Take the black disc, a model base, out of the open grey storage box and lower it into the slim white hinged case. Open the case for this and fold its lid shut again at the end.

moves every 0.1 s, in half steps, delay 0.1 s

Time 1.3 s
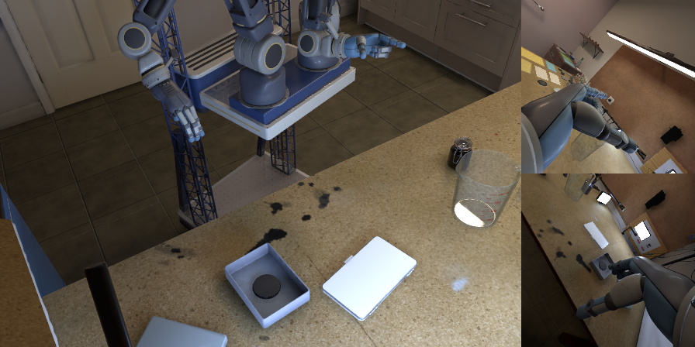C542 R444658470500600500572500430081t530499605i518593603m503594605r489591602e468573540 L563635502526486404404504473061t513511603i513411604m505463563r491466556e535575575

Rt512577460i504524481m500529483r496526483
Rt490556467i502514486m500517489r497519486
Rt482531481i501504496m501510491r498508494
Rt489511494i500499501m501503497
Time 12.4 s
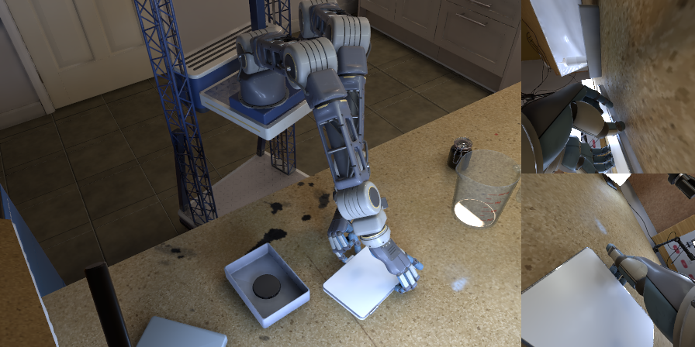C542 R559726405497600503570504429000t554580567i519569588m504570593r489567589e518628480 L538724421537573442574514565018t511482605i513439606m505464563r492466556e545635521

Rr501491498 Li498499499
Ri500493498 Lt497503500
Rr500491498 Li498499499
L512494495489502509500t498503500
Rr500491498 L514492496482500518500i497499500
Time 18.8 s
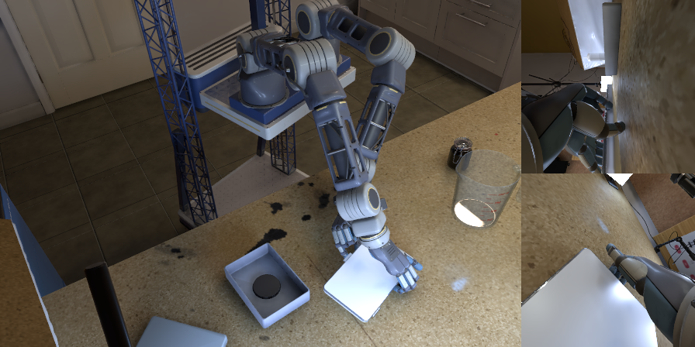C542 R558728405497600503570504429000t554580567i520567588m504571593r489566589e517629480 L538723421528569433568536564019t513483604i512440605m506463562r492466556e571648526

L498502501523476480500
R498498501m500500501 L500504500528488477500i499499500
R500498500 L500504500528498475500
R500498500m500499500r500496499 L499504504528502477500t503502501i499497501e412484494
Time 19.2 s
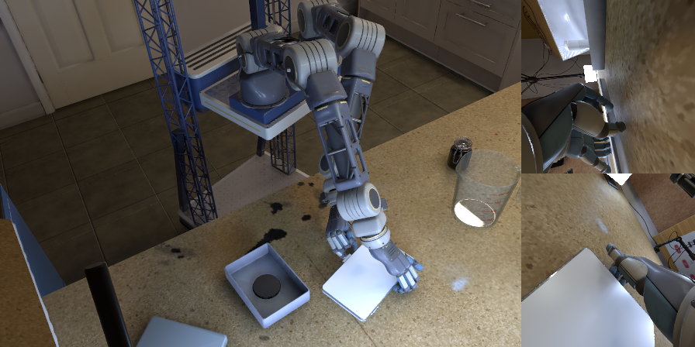C542 R559727405497600503570504429000t554580567i520567588m504572594r489563588e518629480 L537724422547573450561513578017t512482604i513443604m506463562r492466556e550637522

R500498500 L497500503520504483500i499497501
Rm500499499r500499500 L498498501509502492500
Lt501501500i500497500
Rr500501500 Lt499499499
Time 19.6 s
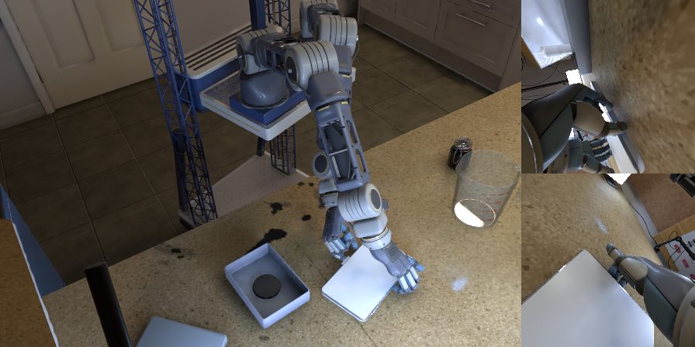C542 R559727405497600504570505429000t554580567i520567588m504571594r489561588e518630480 L537725422555573459564495577020t515484605i512440605m506463562r492466556e536634521

Rr500502500 Li500497500
R497496503500496500500r500503500 L494500500499508498500t498498499
R497494503500492500500 L487502496498518493500
R498492501500492500500r500503501 L489502495500518494500
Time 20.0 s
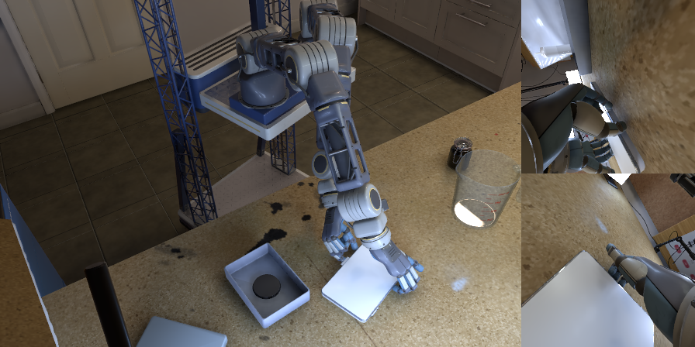C542 R559727405497600504571505429000t554580567i520567588m504570593r489563588e518629480 L536725422555572458565494576019t514483604i512439605m506463562r492466556e537634521

hold
L498500499500502500500i501497501
hold
L499500502
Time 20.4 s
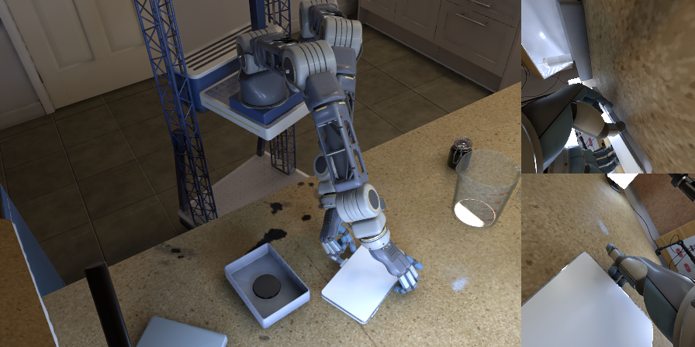C542 R558727405497600504573505432000t554580567i520567588m504570593r489566589e517629480 L535725421554570453571493570018t513482604i512440605m506463562r492466556e539635521

Li501496501
hold
R496496505500498500500 L498502499500498500500
R493496510500496500500 L497502497500496500500
R491498510500496500500 L499502496
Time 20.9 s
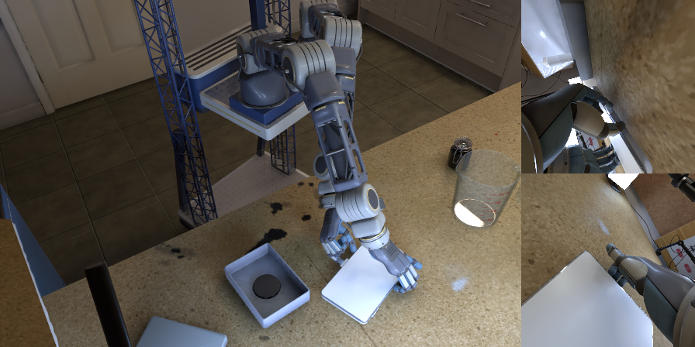C542 R558727405497600504574505433000t554580567i520567588m504570593r489566589e517629480 L535725420554570454570493571018t513482604i513440606m506463562r492466556e539636521

R491502508 L504502495
R493504508 L508504494i500496500
R493506508i499499501 L510504495501500498500t498501501
R492508506r500496499 L512504495t496501501
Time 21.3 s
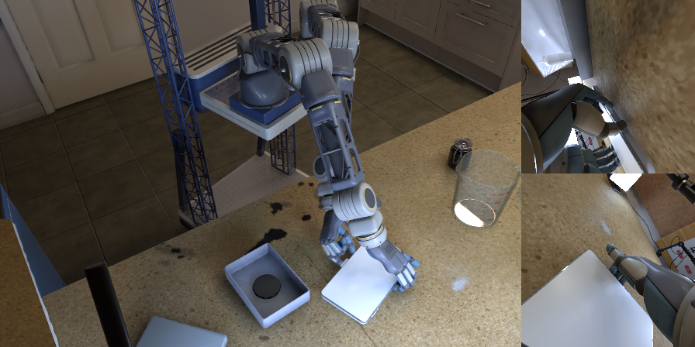C542 R557727406497600503575505434000t554580567i520569588m504571593r489569589e515628479 L535725419554571454570493572018t516482604i513440605m506463562r492466556e537636520

hold
R494506507r500494499 L511504497501500498500t494502500
Ri500497500 Lt493502500i500495500
Ri500496500r500493499 Lt492502500
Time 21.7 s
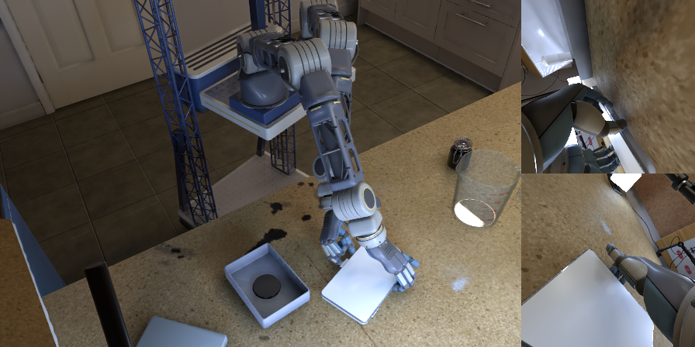C542 R557727406497600503575504434000t554580567i519570588m504571593r488569589e515628479 L535725419554570454570492571017t516481604i513440605m506463562r492466556e536637520

Rr501493499 L511504497498500501500
Ri500496500r501492499 L511502497489496509500t491503500i500495501
Ri500496500 L513500498486494512500t491503500e568518502
Ri500496500r501491499 L514498496489498507500t492503500
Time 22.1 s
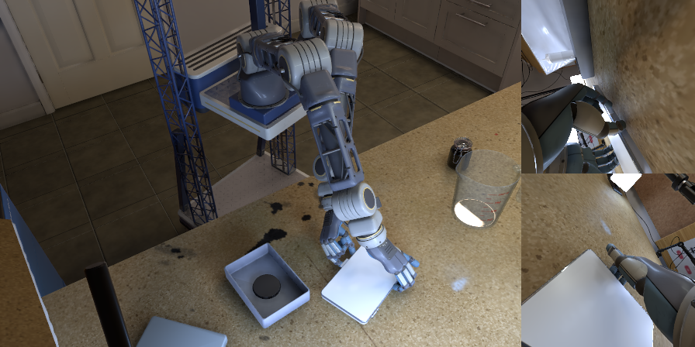C542 R557727406497600503575504434000t554580567i519569588m504571593r489569589e515628479 L535725420552571453568499573019t514481604i513437605m506463562r492466556e540637520

Ri500496500r501491498 Lt492503500i500499500
Ri500495500
Rr500491498 Li499500500
Ri500495499r500490498 L514498494i499501500
hold
Rr501490498
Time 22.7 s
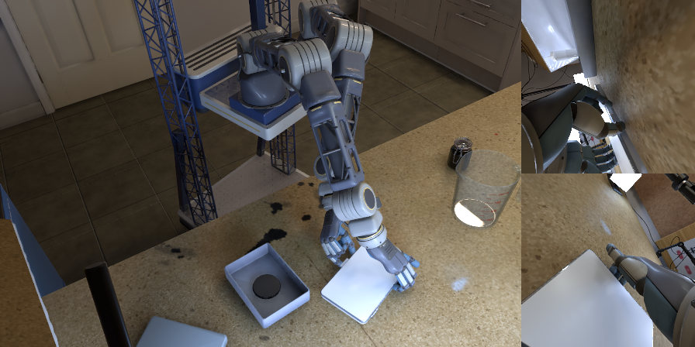C542 R557727406497600503575504434000t554580567i519568588m504571593r489568589e515628479 L535725420551571451568502573019t513482604i513437606m506463562r492466556e545638521

L516498494492498506500t493503500i500501500
Rr501490497 L516496494483494514500
Rr501489497 L516494494484496512500i499501500
L517496493490498505500
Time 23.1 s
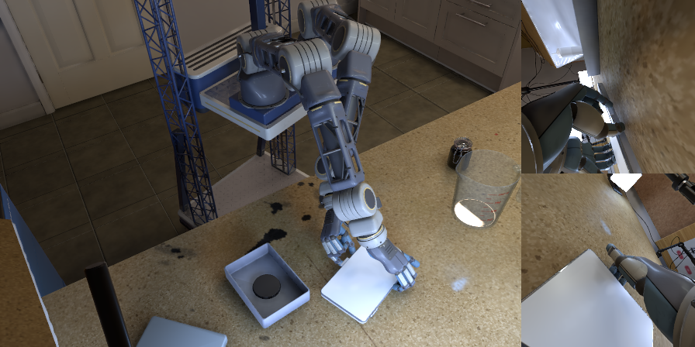C542 R557727406497600503575504434000t554580567i520568588m504570593r489567589e515628479 L535725420548571448565510575019t511483604i513439606m506463562r492466556e550639521

L517496493
Lt496502500
hold
Rr500489497 L519494493490498505500t497501501
Ri499495499 L518492495480496513500
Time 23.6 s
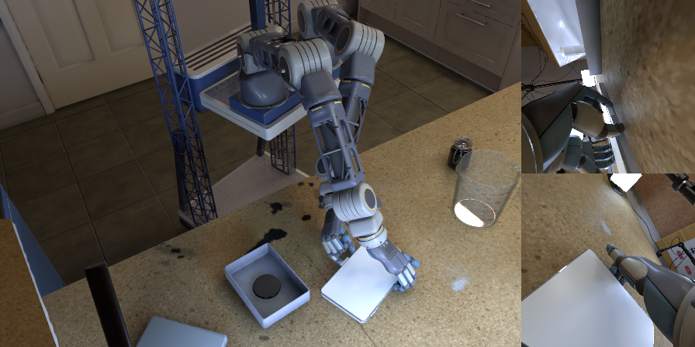C542 R557727406497600503575504434000t554580567i520568588m504570593r489567589e515628479 L534725420547571447565512575019t510483604i513439606m506463562r492466556e552640521

L519492493481498513500t498501501
L519492491t500501500
Ri500495500r501489498 L519494491493500502500i497499499
Lt503501500i497498499
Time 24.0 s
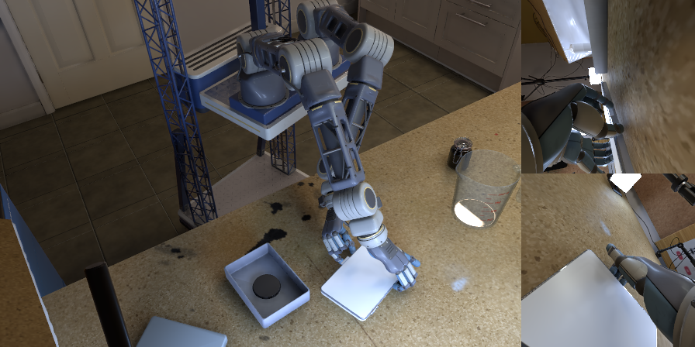C542 R557726406497600503575504434000t554580567i519567588m504570593r488566588e515628479 L534724420543570443563522575019t508483605i514440606m506463562r492466556e558643522

L517494491
Ri500496500 Lt504500501i496498500
R499498502500500500500 L499498502500500500500t505500501
Lt506500501
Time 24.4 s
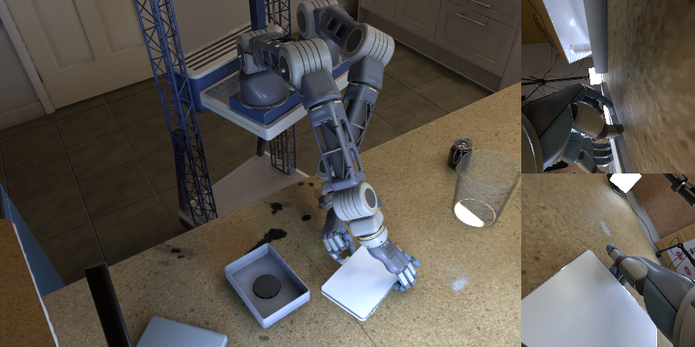C542 R558726406497600503575504434000t554580567i519567588m504570593r489565588e515628479 L535724420544569443563522575019t509483604i513439605m506463562r492466556e558644522

Ri500499500 Lt505500501
Ri500503500r500496499
Rr500497499
Ri500503500r500498500 L506500500t506499500
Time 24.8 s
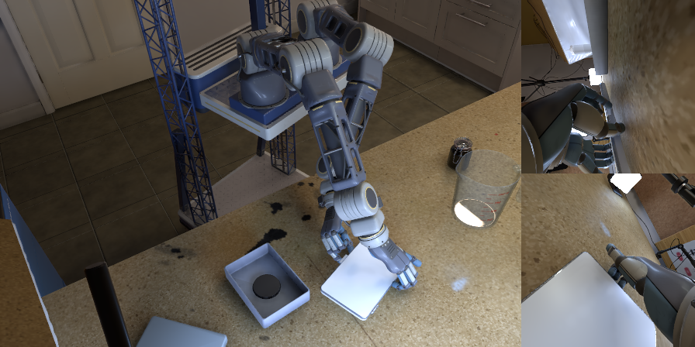C542 R558726406497600503576504435000t554580567i519565588m504570593r489561588e515628479 L534724420543569442563522574020t511483605i512438605m506463562r492466556e558643522

Rr500499500 L514500494495498503500i499500500
Rr500499500 L525500487493496504500i499501500
Rr500498499 L524502488t506500500
Rr500496498
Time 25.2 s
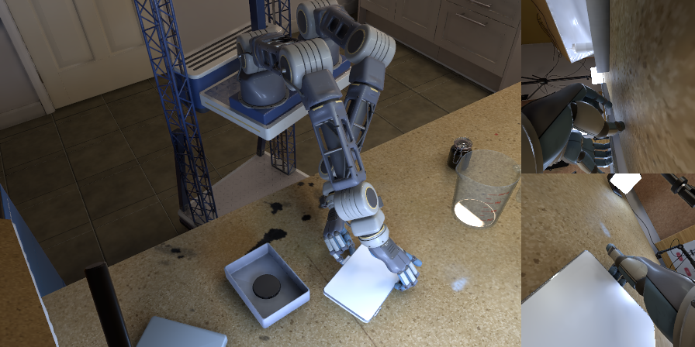C542 R558726406497600503576504435000t554580567i519568588m504570593r489567590e515628479 L535724419542569441562525574018t512481605i512438605m506463562r492466556e559644522

Rr500494498
Lt505502500i499502500
Rr500493498 Lt505503500
Rr500492497 L505500497506492495500
R493502502501504502500i500498500 L499500498514484489500i499503499
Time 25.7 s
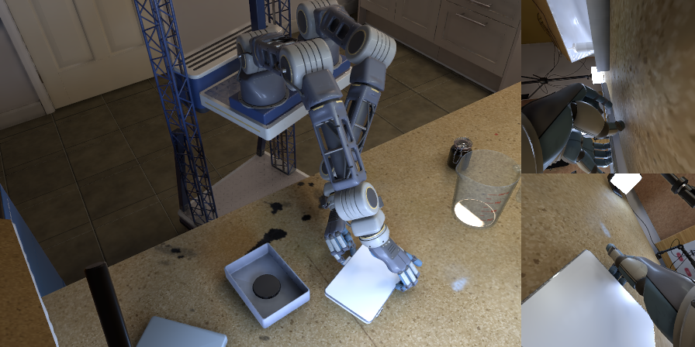C542 R558726406497600503576504435000t554580567i519569588m504570593r489568590e515628479 L536724419543569441562524574017t512480604i512438606m506463562r492466556e560645522

R493504502r500492497 L496500499519486485500t505504500
R495504503r500492498 L499502502524494482500t505503501
R496502501 L499502502524500482500t504503501i499500500
R498500499 L497500503522506484500
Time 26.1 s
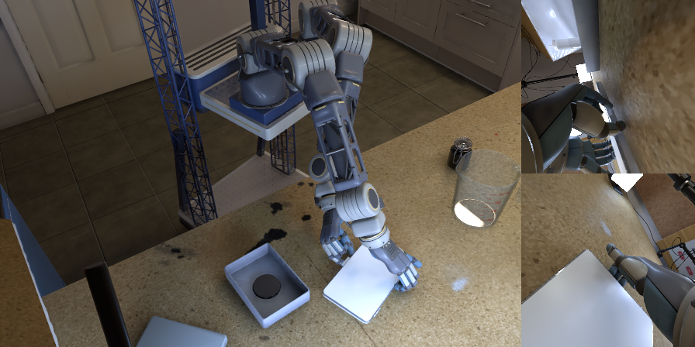C542 R558727406496600504575505434000t554580567i519567588m504570593r489565588e517629480 L535725419554571455560505580017t514482604i512441604m506463562r492466556e545639520

R502498499 L496498505514510488500
R505496497i500501500 L498494508509514492500t503502500i500499501
Rr500499500 L498496506506510495500t500501500
R500496500r500503501 Lt497499500
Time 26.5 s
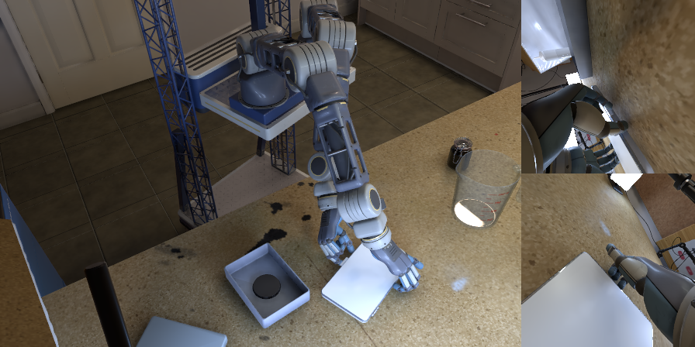C542 R559727405496600504575506434000t554580567i519567588m504570593r489560587e517630480 L534725420557571458566492574021t517484605i512439605m506463562r492466556e536636520

Rr500505502 Lt496498500
Rr500505501
hold
Rr500502500
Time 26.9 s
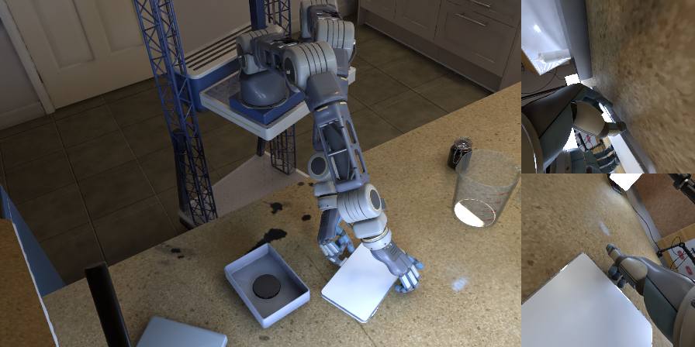C542 R559727405496600504575505434000t554580567i519568588m504570593r489564589e518630480 L534725420557571458567491574019t513483605i512439606m506463562r492466556e535636520

R496498505 L501500504498502499500
R490498512500498500500 L503502505492504498500e542508500
R487498515 L505500504490504499500
R490498514 L506500500493506502500i501500500
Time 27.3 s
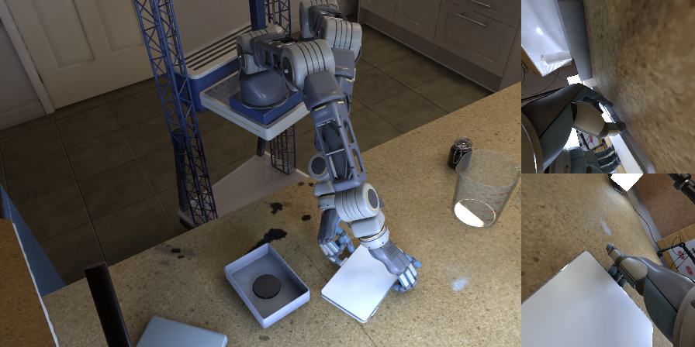C542 R557727406496600504575505434000t554580567i519568588m504570593r489566589e516629480 L534725420556569454568493573019t513483605i512439606m506463562r492466556e539637520

R493502510 L507498498495508503500
R493504508 L509496497497506503500
R493506508i500498500r500496500 L512496493t497500499i500500499
R491508508 L513498491498500501500t496499499
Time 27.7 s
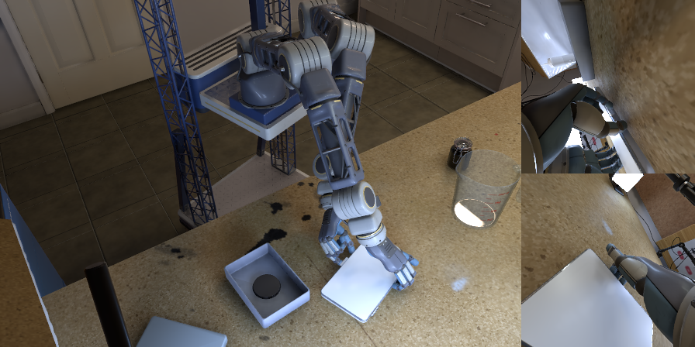C542 R557727407496600503575505434000t554580567i519570588m504571593r489569589e515627480 L534725420553569450571497570019t516483605i513439606m506463562r492466556e546638521

R491508508r501494500 L513500491
Ri500496500 L514498494t494498500
Ri500495500r501492499 Lt493498500
Lt492498500
Ri500494499r500491499 Li499499501
Rr500491499 L513498491493500502500t491503500i499495501
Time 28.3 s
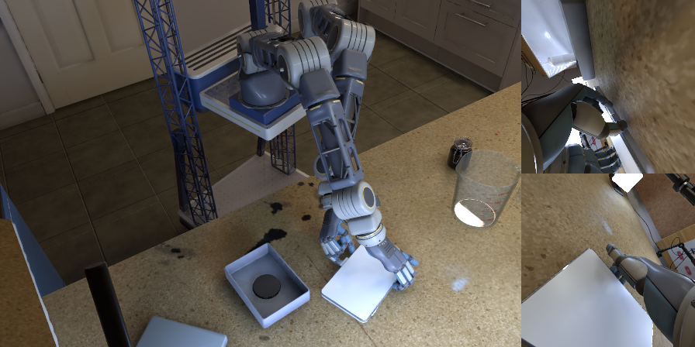C542 R557727407496600503575505434000t554580567i519570588m504571593r489569589e514627479 L535725420553569450571497571019t516483604i513439605m506463562r492466556e546638521

Ri500494499r500490499 L512498489487494509500t490503500i499494501
R491510508i500494499m500498500r501490498 L514496489481492515500t490503500i499494500
Rr501489498 L515494492475494520500t490503500i499494500
R491510510i500494499r501489498 L519492493473494521500i499493500
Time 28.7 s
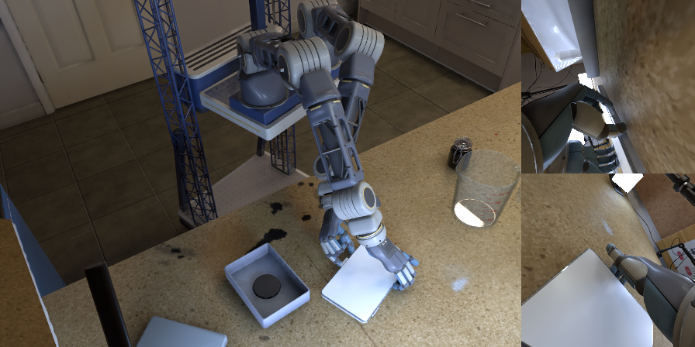C542 R557727407496600503575505435000t554580567i520569588m504571593r489569589e514628479 L534725420549569446567509573022t513485604i513438606m506463562r492466556e552641521

R490510512502500501500i500494499r501488498 L521490494473496519500t493503500e573554514
Ri500493499 L521488494476498516500i497494500
R488510511r501487497 Lt497504501
Lt498505501i497495499
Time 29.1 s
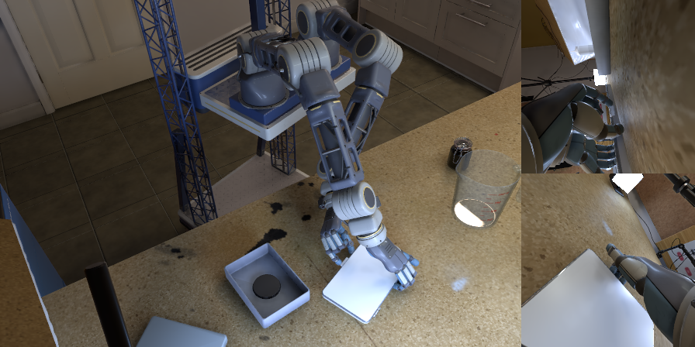C542 R557727407496600503576505435000t554580567i520568588m504570593r489569589e514628479 L533724420541566438563528572022t509483604i514434606m506463562r492466556e564649523

Rr500487497 Lt495505500i498500499
L517500493t493505500i501503500
R491508508r500486497 L514502496499502498500t496497500i501505500
R494504505m500500499r501486496 L506502502502508494500t497496500i501505500
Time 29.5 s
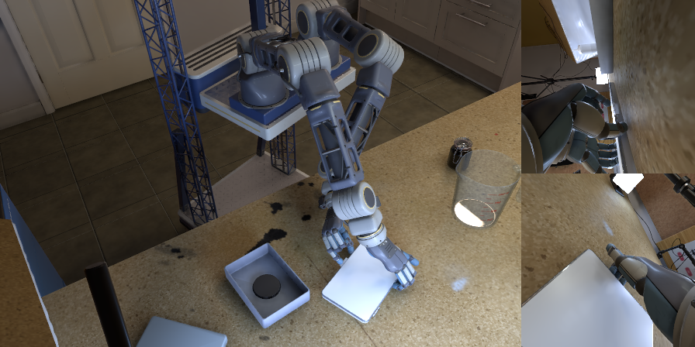C542 R557727407496600503576505435000t554580567i520567588m504570593r489568589e514628479 L534723420541566437563529572025t515485605i512433605m506463562r492466556e565649524

R499500504i499495500m500501500 L500504506509512490500t498496500i501505500
R503498503 L496506507515514484500i500505500
R506496502 L496506507519512479500t498495499i501506499
Ri500504500r500494498 L502506509522508475500t500478494i503522494m500500498r500500498
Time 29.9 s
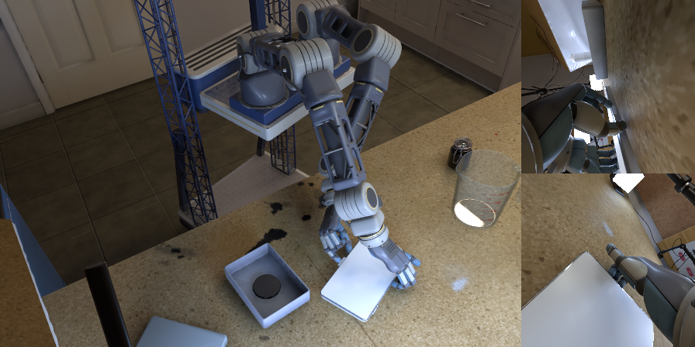C542 R558727407496600504576505435000t554580567i519562588m504570593r489560587e516628480 L533724421542567439571517569019t514482605i512438605m506463562r492466556e563645523

R499498502i501505500r500497499 L506506508521500477500t503466486i506534486m500500497
Rr500499500 L506502502518494480500i504528488r500500497
Rr500506502 L501498498512492487500t498516504i498485505m500500502r500500501
Rr499508503
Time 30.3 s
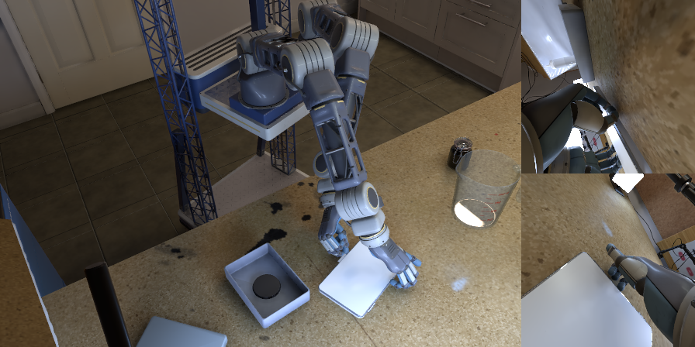C542 R558727407496600504576506435000t554580567i520567588m504570593r490556586e516628480 L534725422553568450571496570000t514463600i515456600m506463559r492466553e548637521

Rr499509502 L499496502502498499500
hold
R499498502r500503500 Li499496500
L499498502
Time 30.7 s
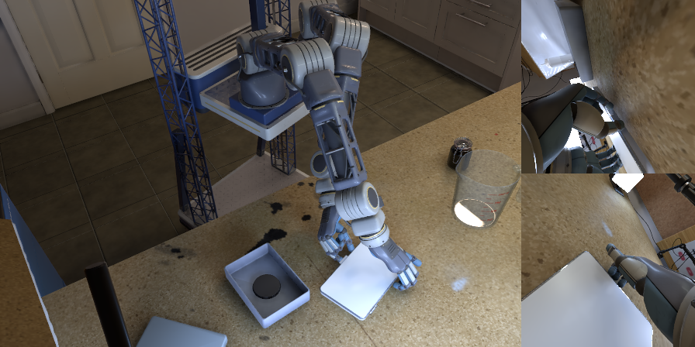C542 R558727407496600504575505435000t554580567i520567588m504570593r489565589e516628480 L534725422555568452570494571015t512480604i513442605m506463562r492466555e543636521

R501498504 L500498506
R500496508500502500500 L503498511
R497496510 L508496509498502499500i500501500
R492498512 L508496500498504501500
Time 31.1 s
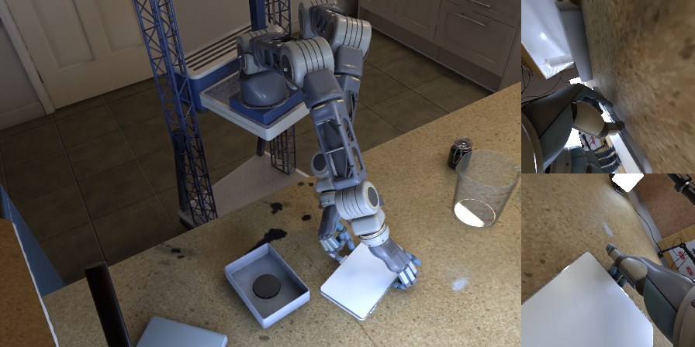C542 R558727408496600504575506434000t554580567i520567588m504570593r489566589e516628480 L535725423555568452570494571017t512481604i512440605m506463562r492466555e544635521

R490502512 L510496495497504503500
R491502508 L510496495497504503500
R491506508500502500500i499499500 L514496494
R491508508r500497500 L515496492498500501500
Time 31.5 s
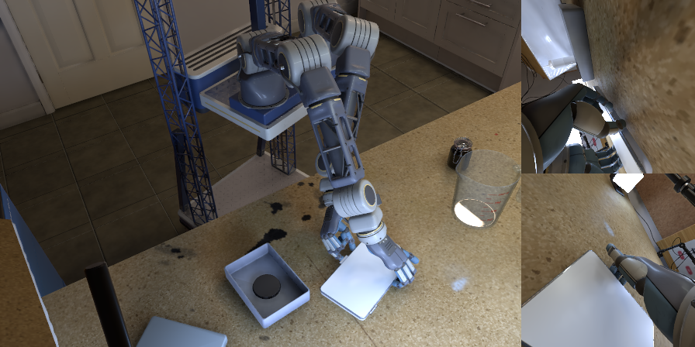C542 R557727409496600503575505434000t554580567i520569588m504571593r489569589e514626480 L536725423552569449572496569016t516480604i513441605m506463562r492466555e548636522

R491508508r500495500 Lt495501500
Ri500496500 L514498494
R491506508r501493500 Lt493501500
Ri500495500r501492499 Lt492501501
Rm500498500r501491499 Lt492503501i500498501
Ri500494500 L512498493493498504500t491504501
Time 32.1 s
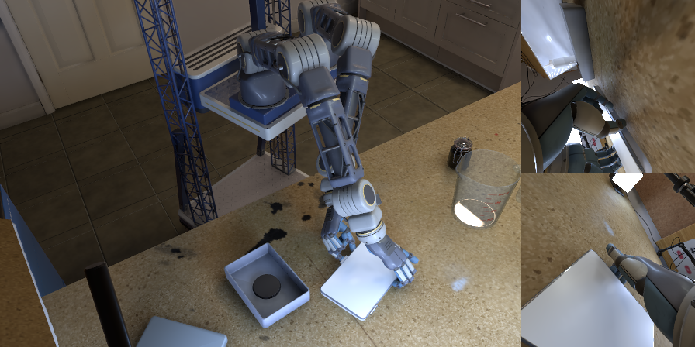C542 R557727409496600503575505433000t554580567i519570588m504572593r489570589e514626480 L536725422551569449572497569015t516480604i513441605m506463562r492466555e549636522

R491508508i500494500r501490499 L513496491484494512500t490504500
Ri500493500r501490498 L517496493478492516500t490504500i499498500
R491510508r501489498 L519496493475492520500t490504500
L519494493473494521500i498497500
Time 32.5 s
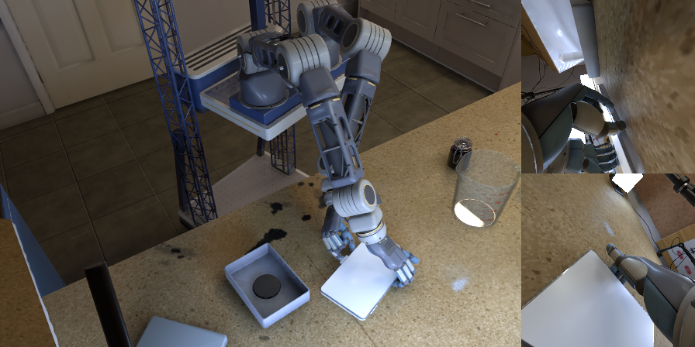C542 R557727409496600503575505434000t554580567i520569588m504571593r489569589e514626480 L535724422547569445569511572017t513482605i514441606m506463562r492466555e556640522

Rr500489498 L521490494472496523500t493504500i498496500e573562514
Ri499493499r500488498 L523490492478496516500e558550515
Rr500488497 Lt497505500i497496499
Rr501487497 L522492490491498502500t499506500
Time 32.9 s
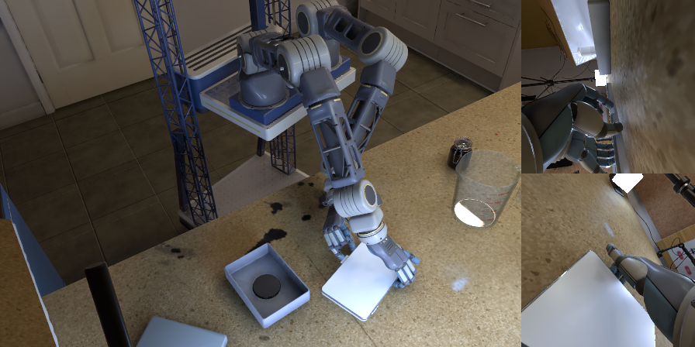C542 R558727409497600503575504434000t554580567i519569588m504571593r489569589e514627480 L535724423540566437564529571016t508480604i514440606m506463562r492466555e568648525

R486510511r501487497 Li496496499
Ri500493499 L522496490496498501500t500506501
Rr501486496 Lt502507501i496496500
Lt504499501i498501500
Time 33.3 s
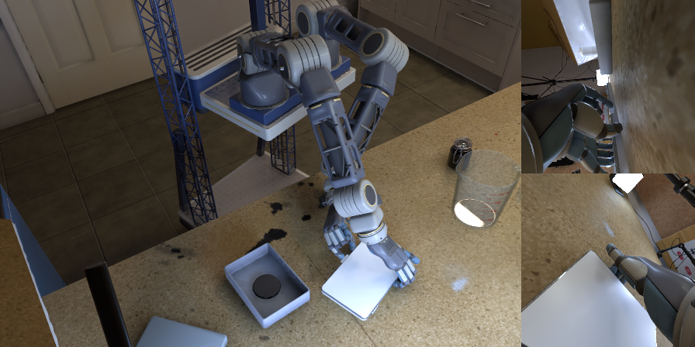C542 R558727409496600503575504434000t554580567i519569588m504570593r489569589e514627480 L535724423539566436564530570017t508481603i514440605m506463562r492466555e569649525

Ri500492498 L519496491502504494500t505493499i500507499m500501498r500500498
R486510511r501485496 L517498491511510484500t505488498i500511498m500500497
L515498492517514478500r500500497
Ri500495499 L512498493520516477500t500495500i499507499m500500497
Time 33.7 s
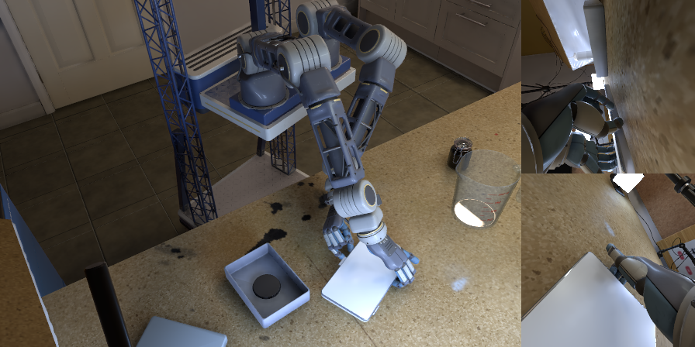C542 R557727409496600503575505434000t554580567i519565587m504570593r489567589e514627480 L535724423541567438570520568007t515473602i515445604m506463560r492466554e567646525

R489504507m500501500r500487496 L510500495520514475500t496504502i499500500m500500497r500500498
Ri500500501 L508502494520510475500t492518504i498488502m500501503r500500503
Ri500501501 L511500493514500481500t491522504i498486502m500501503
R491504508i500502501 L514500489507486490500t490525504i499491501
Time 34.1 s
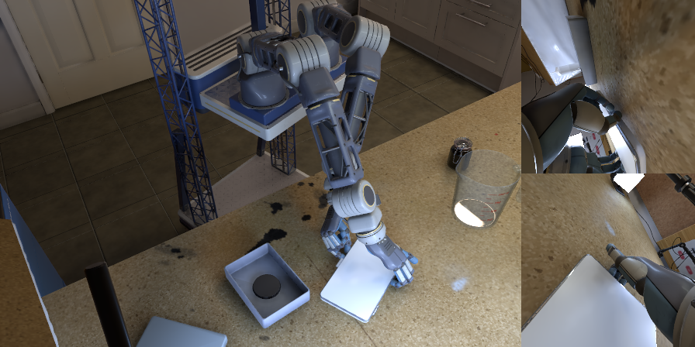C542 R557728409496600503575505434000t554580567i519563587m504570593r489565589e514627480 L535725423546569444578498562002t519468601i513443605m506464559r492466553e555638523

L518498489502484494500t489525503m500500502
Ri500502500 Lt488525502i500501500m500499501
Lt486521501
Rr501488496 L521498492t486516500
